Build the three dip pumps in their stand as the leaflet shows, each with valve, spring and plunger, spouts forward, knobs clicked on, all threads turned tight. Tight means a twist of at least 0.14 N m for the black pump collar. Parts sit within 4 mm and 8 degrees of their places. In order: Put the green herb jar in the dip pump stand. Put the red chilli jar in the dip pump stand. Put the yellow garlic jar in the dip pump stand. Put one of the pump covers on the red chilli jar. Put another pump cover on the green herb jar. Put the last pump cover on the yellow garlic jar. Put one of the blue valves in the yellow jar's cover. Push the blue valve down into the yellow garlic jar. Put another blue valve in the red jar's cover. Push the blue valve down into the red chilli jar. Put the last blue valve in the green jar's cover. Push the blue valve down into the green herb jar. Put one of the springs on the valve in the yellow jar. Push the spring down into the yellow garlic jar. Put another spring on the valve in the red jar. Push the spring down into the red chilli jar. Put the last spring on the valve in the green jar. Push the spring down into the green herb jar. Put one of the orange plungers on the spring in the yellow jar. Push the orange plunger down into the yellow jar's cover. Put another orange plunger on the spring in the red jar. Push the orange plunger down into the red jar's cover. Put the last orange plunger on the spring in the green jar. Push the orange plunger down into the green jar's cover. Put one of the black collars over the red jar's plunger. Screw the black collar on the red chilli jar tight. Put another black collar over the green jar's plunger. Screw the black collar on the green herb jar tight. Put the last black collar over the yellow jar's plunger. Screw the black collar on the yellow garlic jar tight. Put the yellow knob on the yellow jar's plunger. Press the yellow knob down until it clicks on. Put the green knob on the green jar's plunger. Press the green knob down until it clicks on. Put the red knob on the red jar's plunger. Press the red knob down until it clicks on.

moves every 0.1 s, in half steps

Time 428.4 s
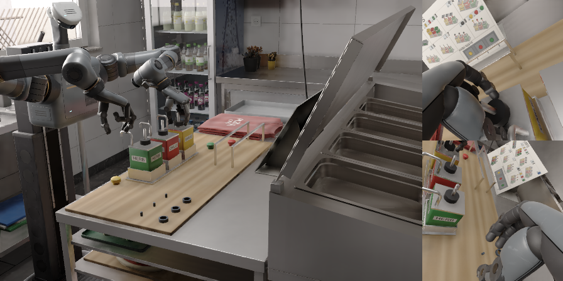C518 R424602600500600500588500547036t517521624i526573625m506573625r487540566e318559604 L466622695499600501402499521028t517484624i526424625m506456575r487460566e454574791

hold
L500500504500500500500
hold
Lt500497500i500504500
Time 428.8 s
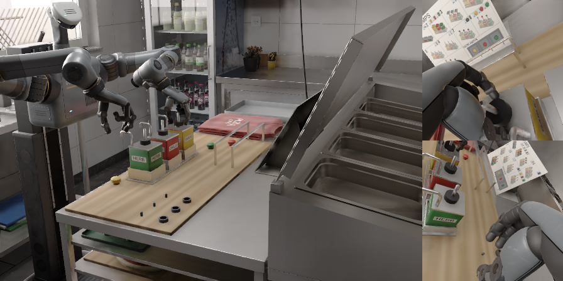C518 R424601600500600500588500547036t517521624i526573625m506573625r487540566e318559604 L466622696500600501402500519028t517484624i526424625m506456575r487460566e454574791

L502502499t500495500i499506500
Lt500495500i499506500
L502502503500502500500t500495500i499507500
L502502503t500499500i500503500
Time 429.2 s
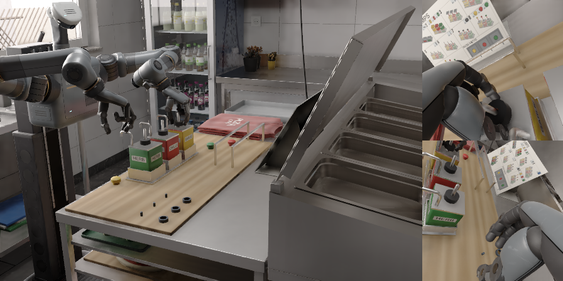C518 R424601600500600500588500547036t517521624i526573625m506573625r487540566e318559604 L466622696500600501402500519021t517480624i526429626m506456575r487460566e454574791

L502502503500502500500t500495499i499506498m500500499
L501502502501504502500t500490498i499510497m500500497r500500497
L501502502501516502500t501487497i499512496
L501500502500534500500i499512497m500500497r500500497e488492535
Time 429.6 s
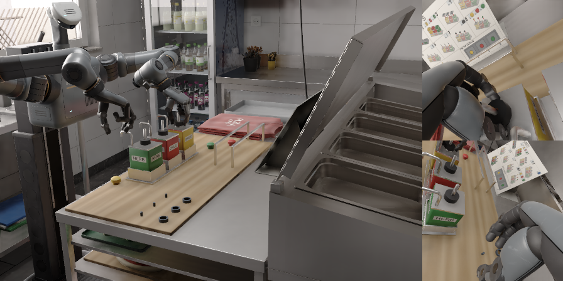C518 R424602600500600500588500547036t517521624i526573625m506573625r487540566e318559604 L466622696499600501403499525019t517479624i526431625m506456572r487460564e453574793

L503500501498566501500i499512497m500500497r500500497
L503502501499596503500t501488498m500500497r500500497
L503500501499606503500m500500497r500500497
L502500499497602502500e475484537
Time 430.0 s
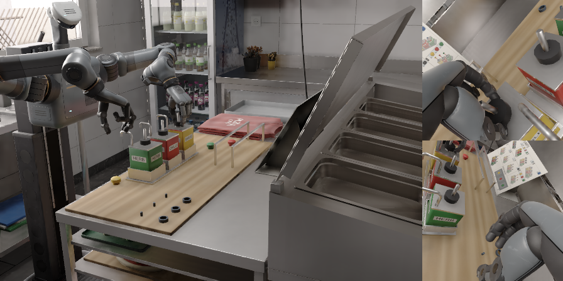C518 R424601600500600500588500547036t517521624i526573625m506573625r487540566e318559604 L467622695499600502436498577019t517478623i526430625m506456569r487460561e448572805

L502502499497598502500m500500497r500499497
L502502499499596503500
L502500499499594503500
L501500497499596503500m500500497r500499498e526538462
